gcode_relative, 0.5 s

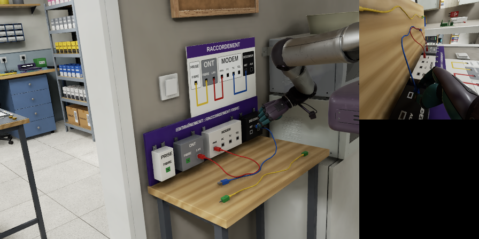R 611 -287 91, 74 3 -67, -2 100 2, 3, tips 15 34 123, 16 59 125, 7 45 63, -10 43 56, -22 42 51. Base. Camera -172 893 522, 71 -65 -26, -69 -72 -8

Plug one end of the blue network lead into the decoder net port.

G91 G1 X1.3 Y0.9 Z-7.9 A0.5 B0.3 C0.0 S0.0
